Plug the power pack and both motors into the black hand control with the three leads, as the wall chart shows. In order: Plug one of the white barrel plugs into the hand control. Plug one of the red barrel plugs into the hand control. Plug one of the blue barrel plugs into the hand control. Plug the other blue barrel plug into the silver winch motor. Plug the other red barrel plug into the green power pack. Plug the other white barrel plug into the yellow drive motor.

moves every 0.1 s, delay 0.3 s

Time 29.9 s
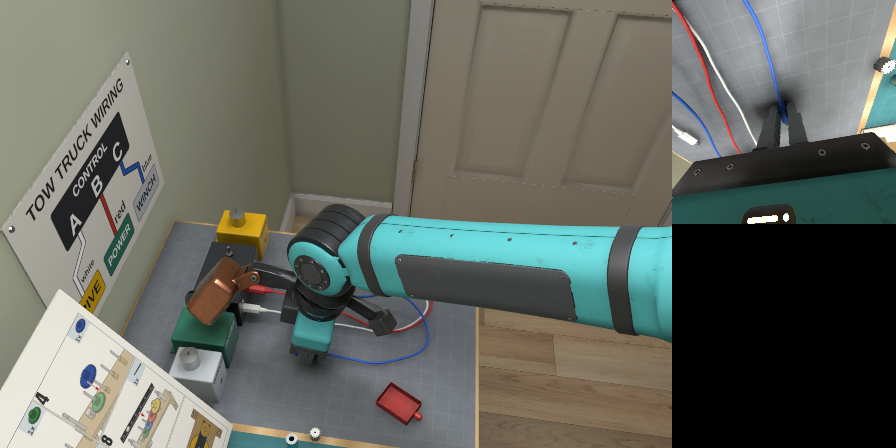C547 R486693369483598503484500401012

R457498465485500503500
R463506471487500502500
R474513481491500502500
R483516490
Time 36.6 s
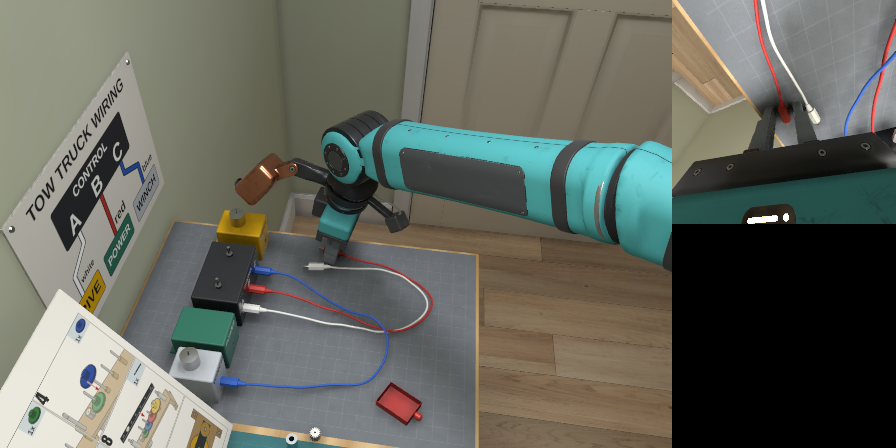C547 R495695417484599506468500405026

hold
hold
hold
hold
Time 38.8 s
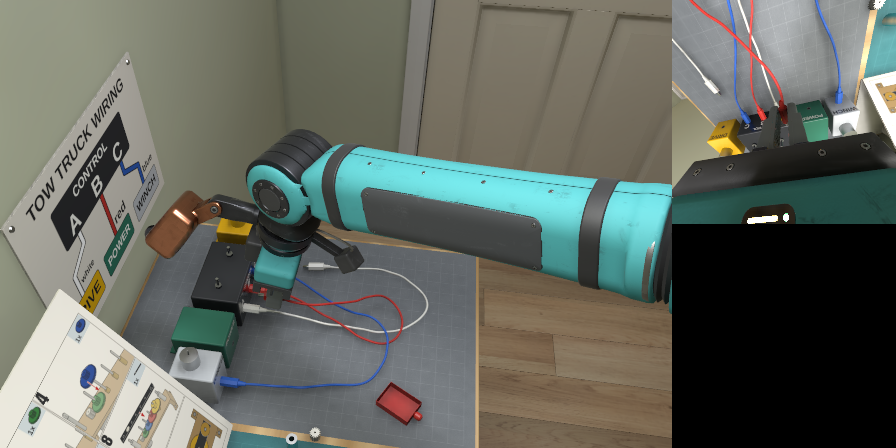C547 R473677375483599504483501401012

R497520498
R499509499500500500500
hold
hold
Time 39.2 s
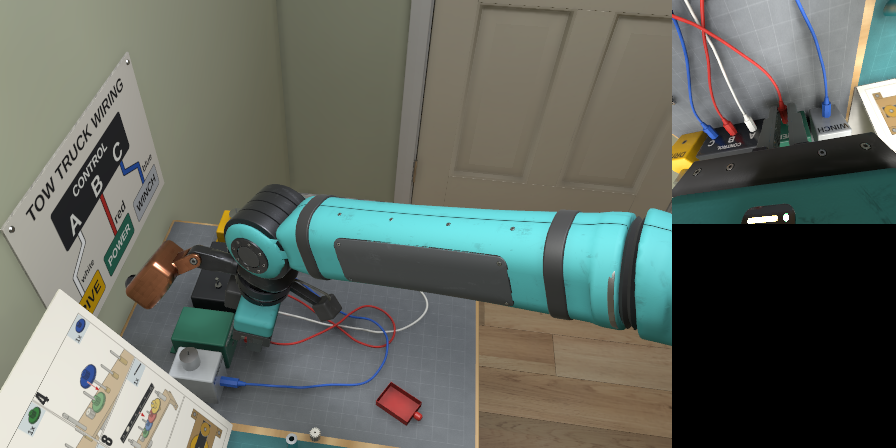C547 R468689370483598503484500401012

hold
hold
R500498500
R498498500
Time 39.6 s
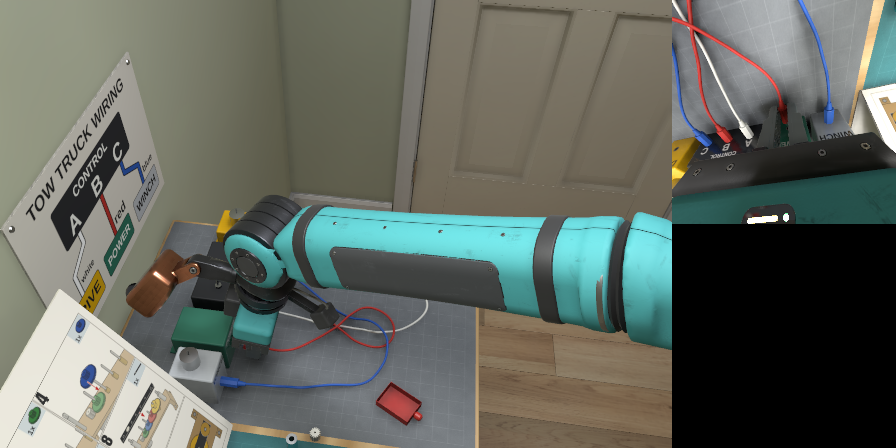C547 R468691370483598503484500401012

R495498500
R493498500
R493499501
R493499501
R493498501
R492498501
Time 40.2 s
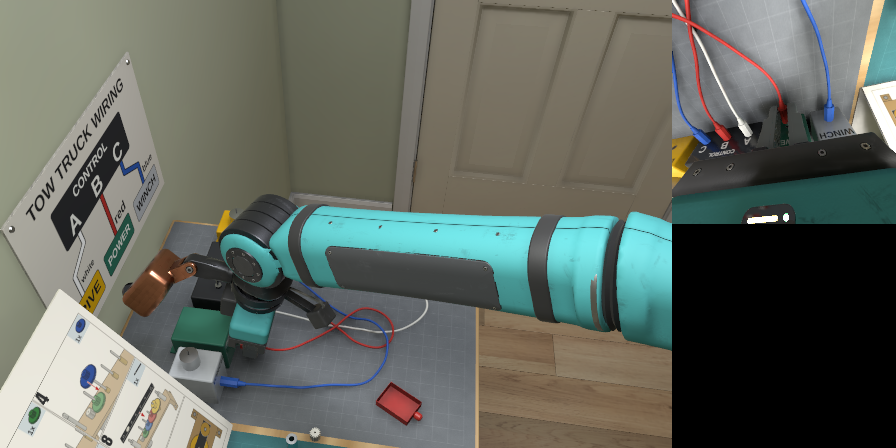C547 R466691370483598503484500401012

R492498501
hold
hold
hold
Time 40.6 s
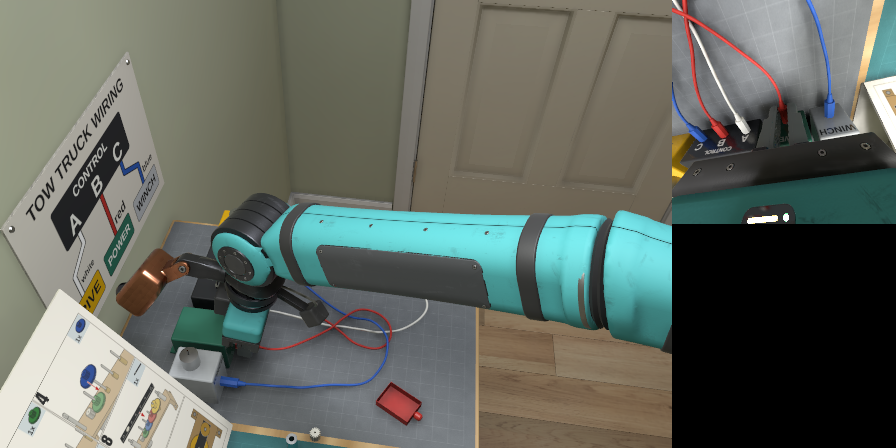C547 R465691371484599502485500401012

R500498499
R503498499
hold
hold
hold
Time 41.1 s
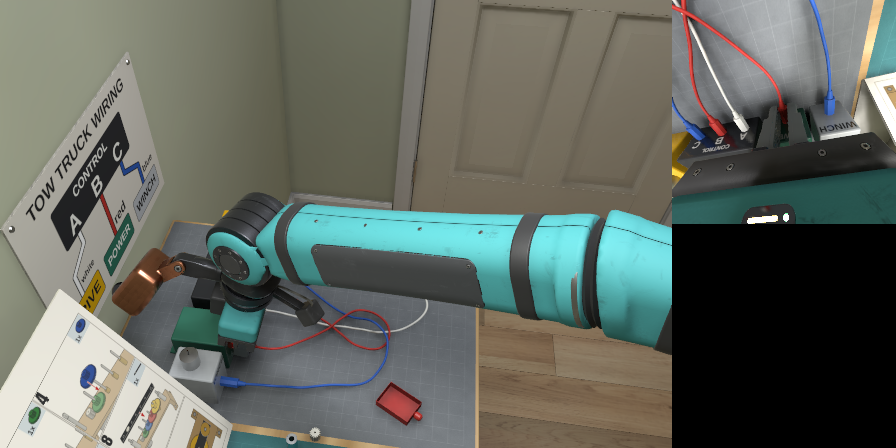C547 R464691371483599503484500401012

R503498499500500500514
hold
hold
hold
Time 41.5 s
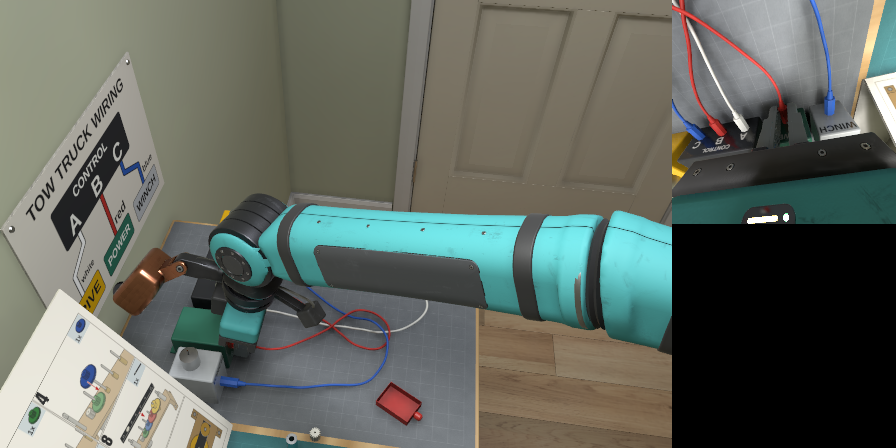C547 R464691371483598503484500401018

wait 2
R504491499
R508483501
R517477512500498500500
R525477525500497500500
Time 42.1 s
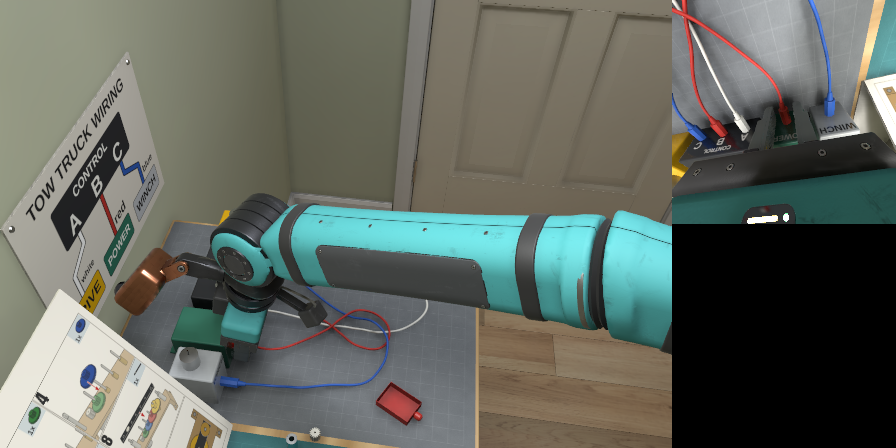C547 R464691371483598503484500401026

R531484542500495500500
R534492553500494500500
R535497560500494500500
R535499562500494500500
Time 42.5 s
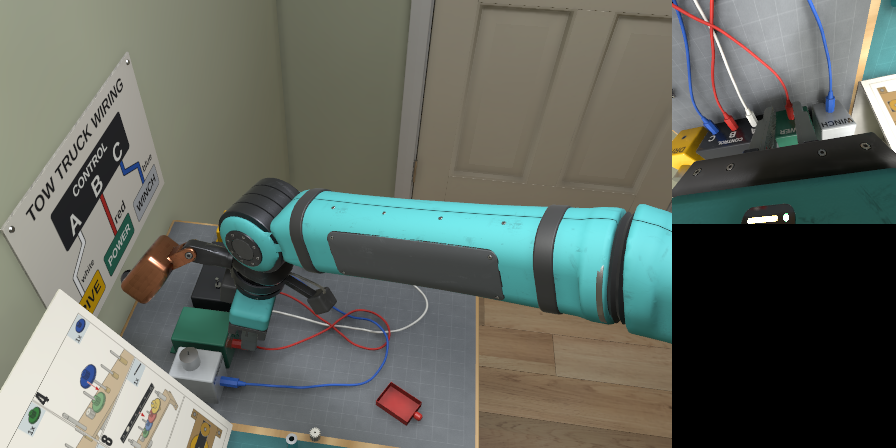C547 R469685375483598502486500401026

R535499560500494500500
R533499556501494500500
R528498546501495500500
R521498534501496500500
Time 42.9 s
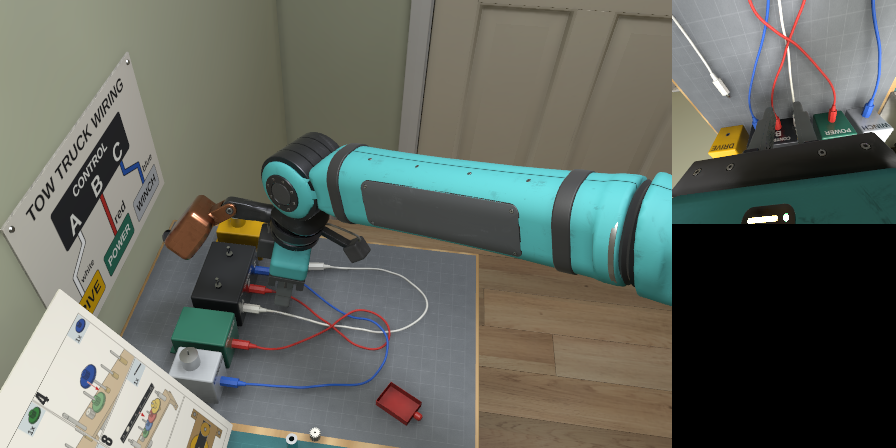C547 R480684394482598501493499400026

R513498520
hold
R503499503
hold
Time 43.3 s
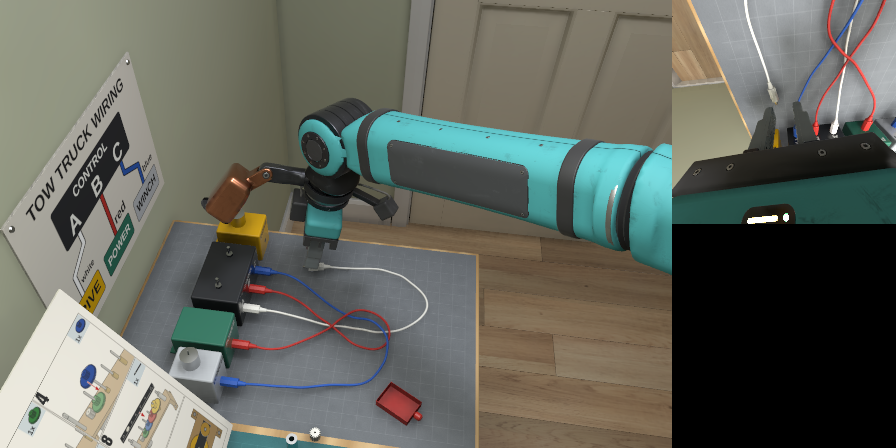C547 R489684408482598500499500400026

hold
hold
R500505499
R500513499
R500521499
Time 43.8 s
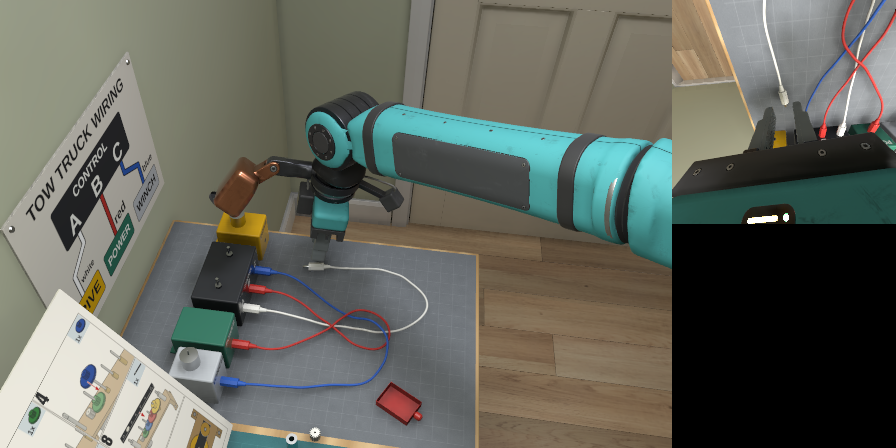C547 R490684410482598500499500400026

R501526500
R501524500
R501519500
R501512499
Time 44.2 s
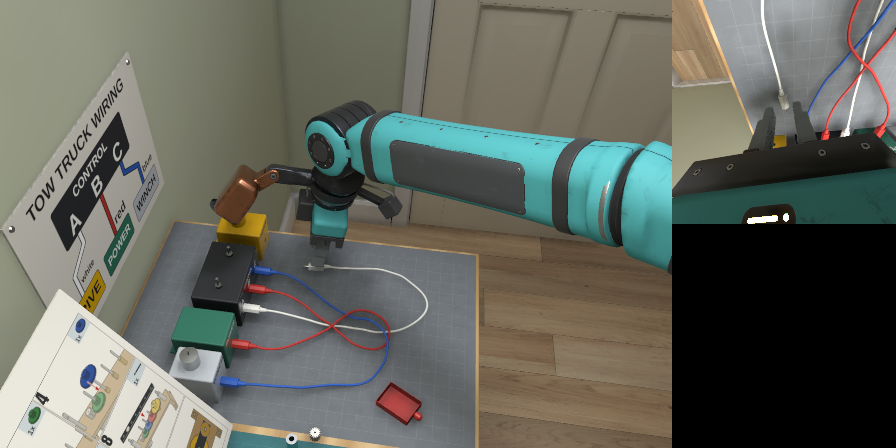C547 R489690409482598500499500400026

hold
hold
hold
R501498499500499500474
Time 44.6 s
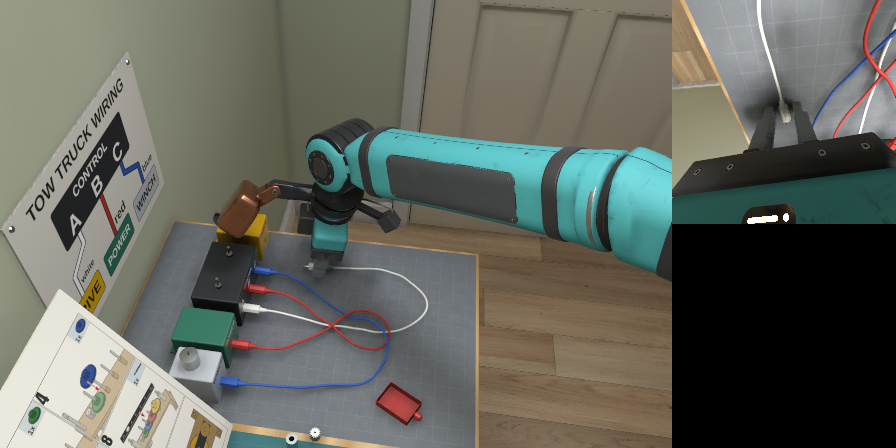C547 R489695410482598500499500400026

hold
hold
R501498500500500500500
hold
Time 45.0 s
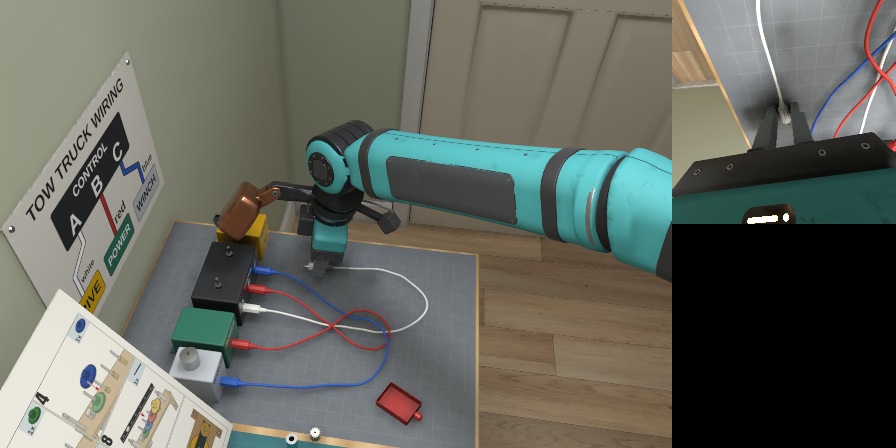C547 R489695409482598500500500400012

hold
R501493499
R500485500
R496474503500502500500
R491468507500504500500
R480473515500508500500
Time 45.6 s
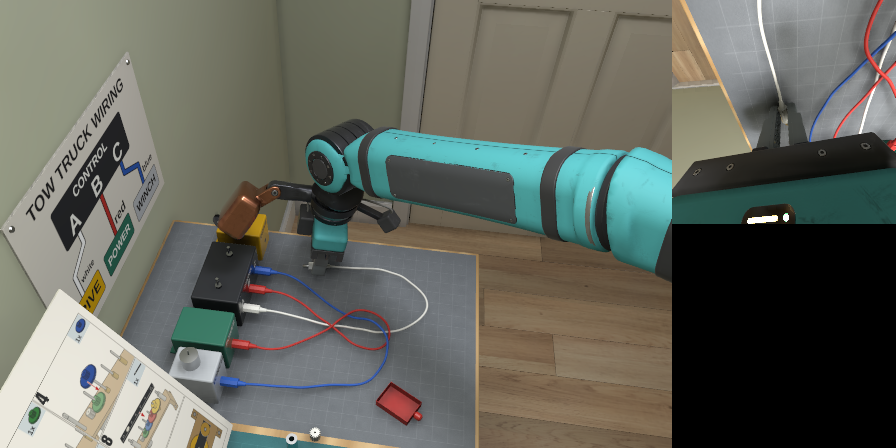C547 R489694410483598500500500400011

R471483521500512500500
R469498522500512500500
R472508518500509500500
R481513511
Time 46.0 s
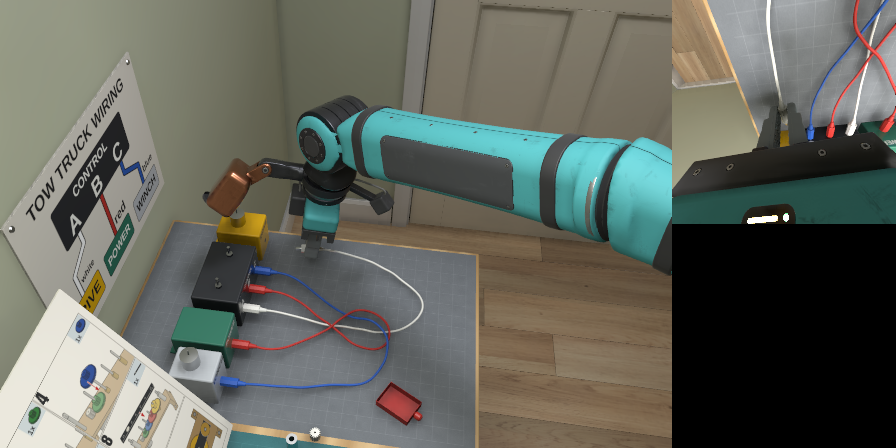C547 R484686413483599501493500400011

R488514506501502501500
R494510502
hold
hold
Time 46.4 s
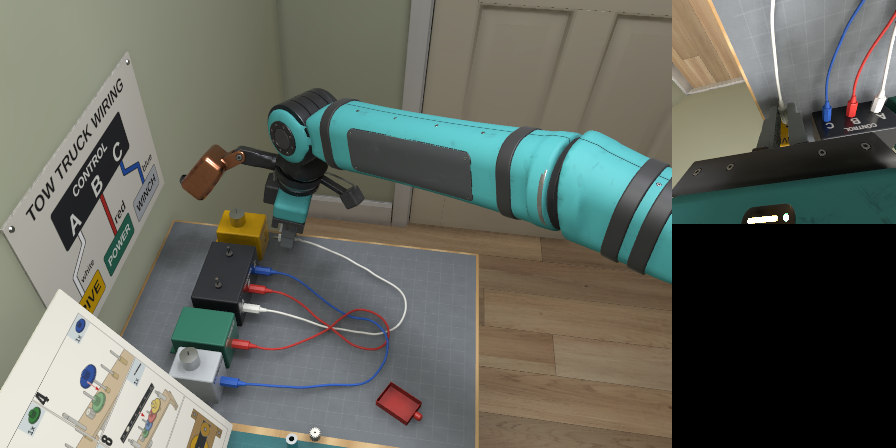C547 R476689418483599502485500401011

R501499500
hold
hold
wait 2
R499498499
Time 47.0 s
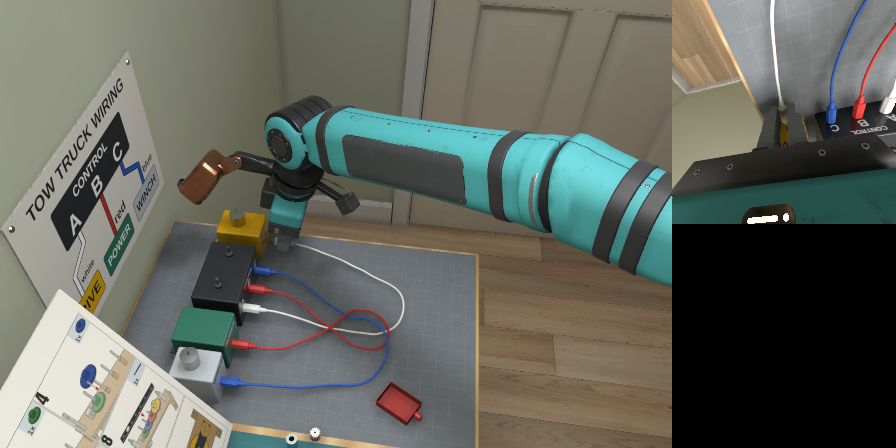C547 R476691419483598503485500401011

R496498500
R494498500
R493498501
R494498500
R494499500
R492499501
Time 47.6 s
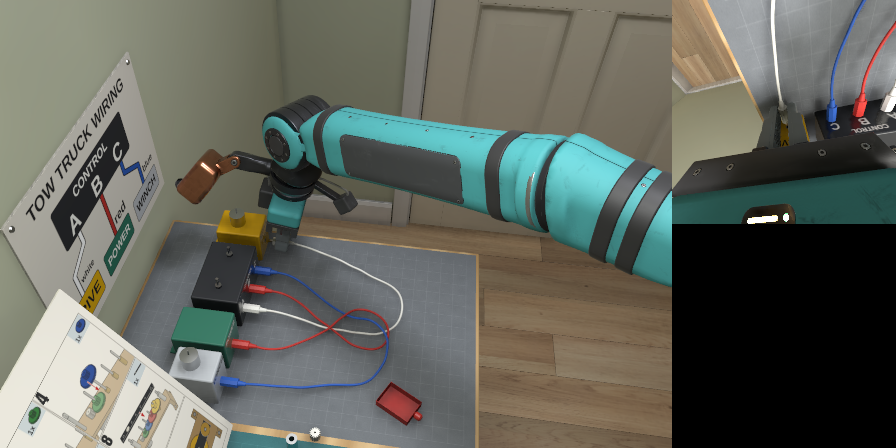C547 R474691419483598503485500401011

R492499501
R492499501
hold
hold
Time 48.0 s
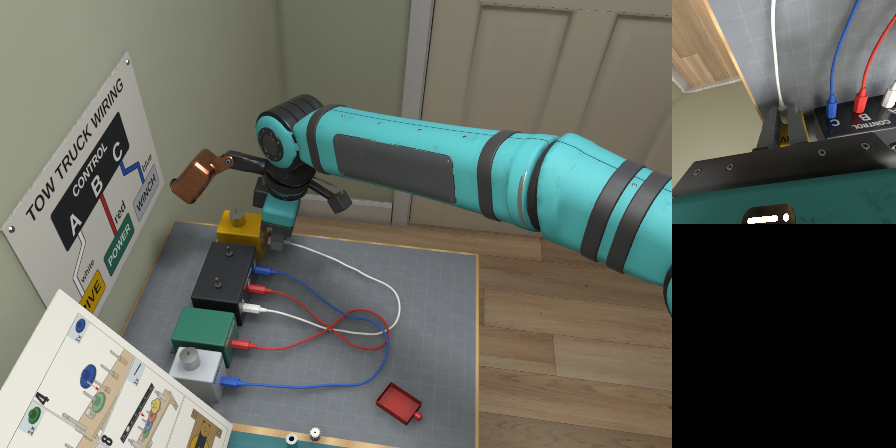C547 R473691419483599502485500401011

hold
R500499500
R502499500
R503499500
hold
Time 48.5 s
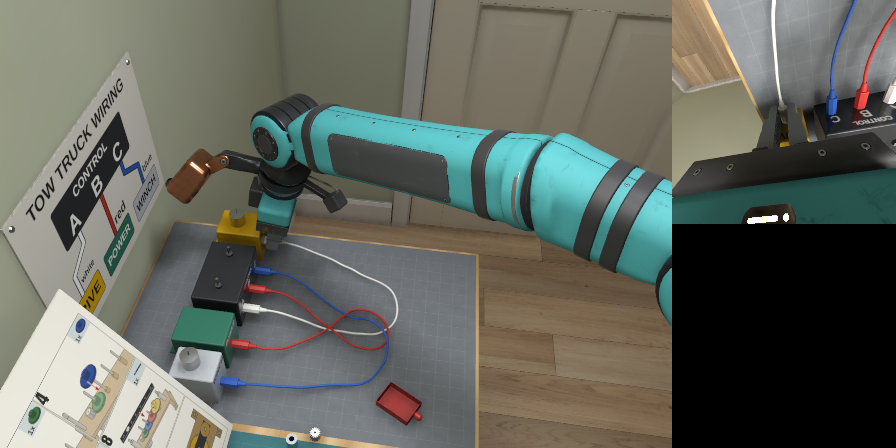C547 R471691419483599502485500401011

hold
R502498499500500500515
hold
R502498499
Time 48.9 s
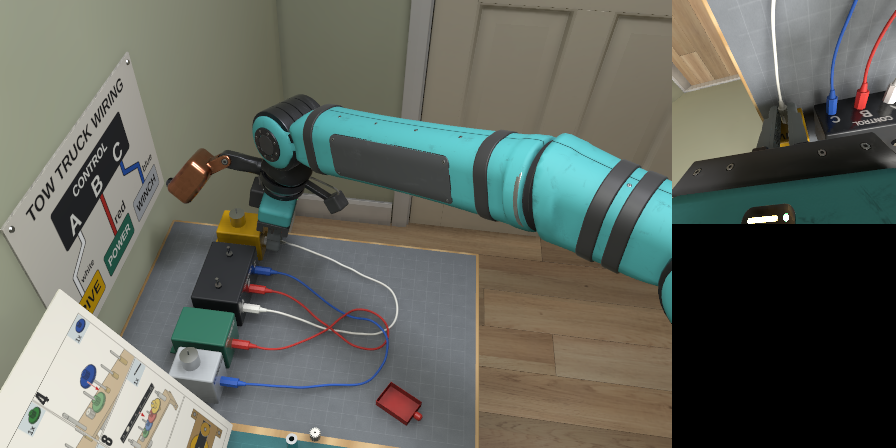C547 R471691419482598503485500401011

hold
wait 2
R502492499
R505484499
R510469498
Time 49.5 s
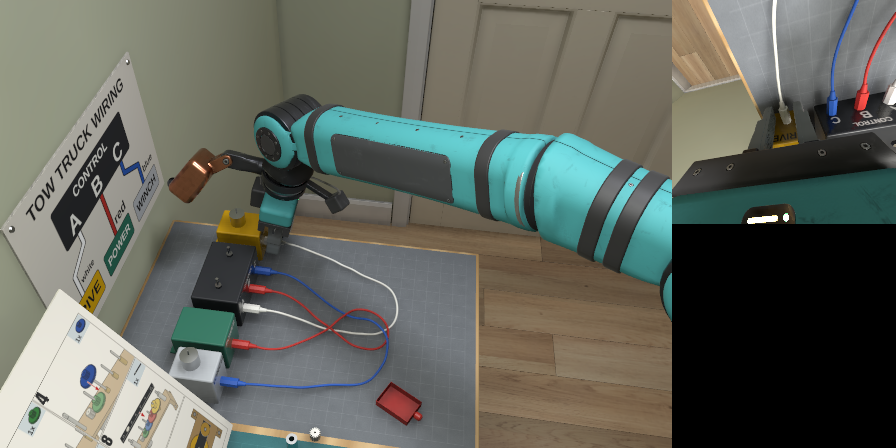C547 R472691419483598503485500401026

R515458498
R521448497
R527444496
R530445495
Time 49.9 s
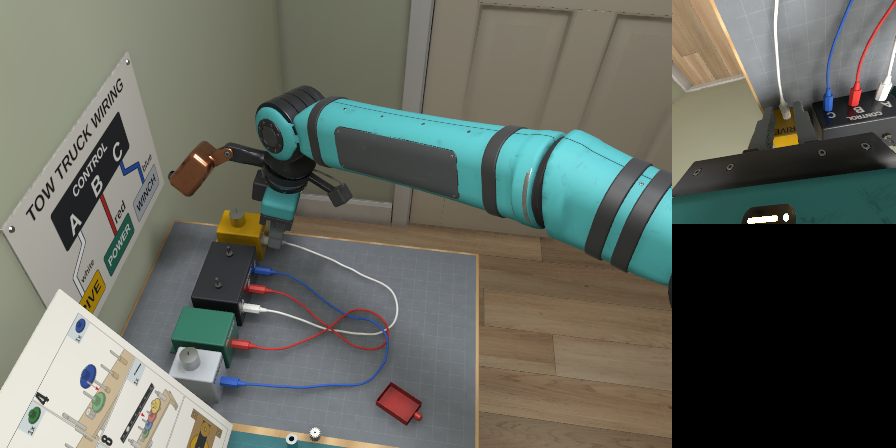C547 R474684419483598503485500401026

R529448495
R524458496
R518469497
R511481498
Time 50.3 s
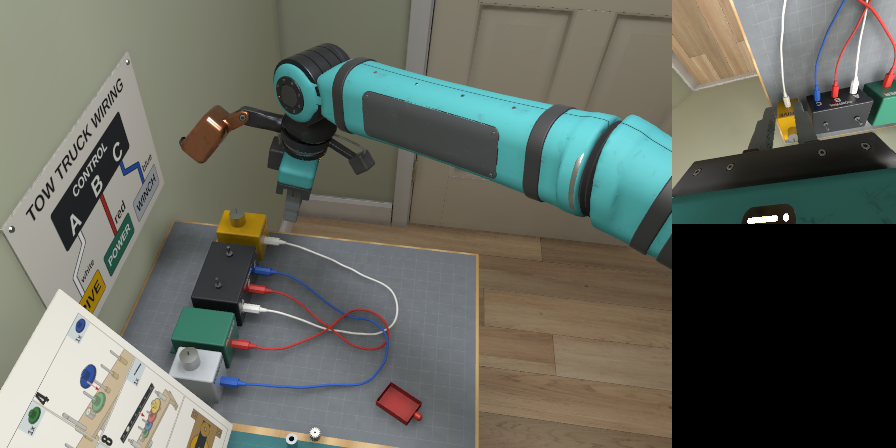C547 R482667418482598503485500401026

hold
hold
hold
hold
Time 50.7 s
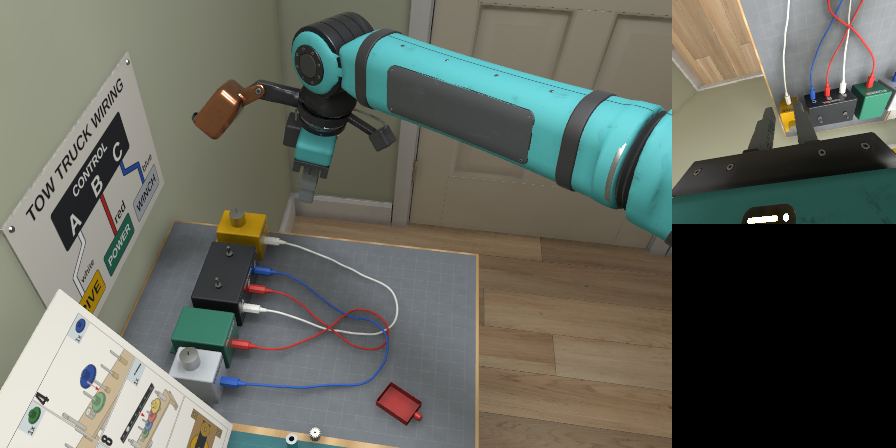C547 R487659417482598503485500401026

hold
hold
hold
hold
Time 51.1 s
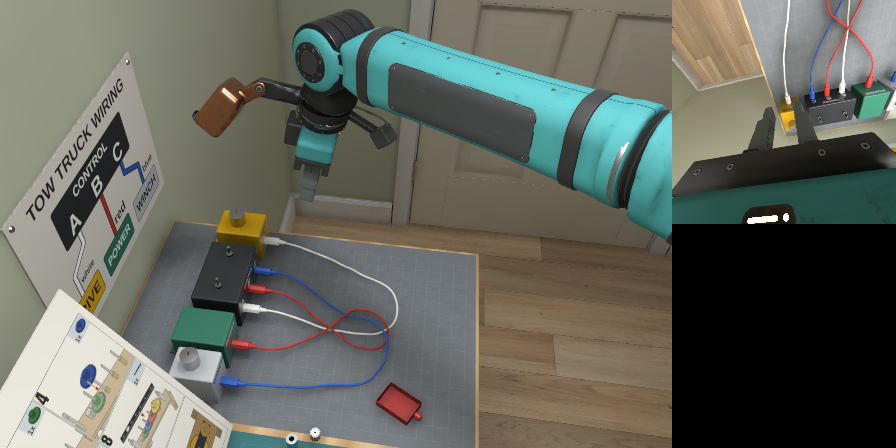C547 R487659417483598503485500401026

hold
hold
hold
hold
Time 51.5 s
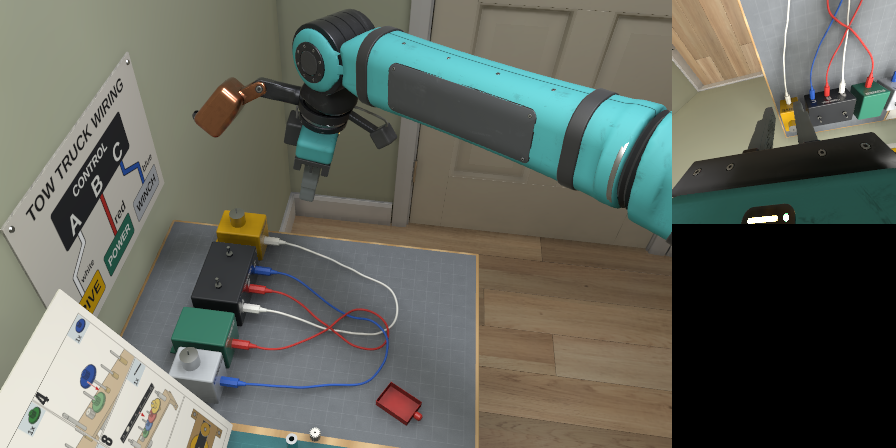C547 R487659417483598503485500401026

done
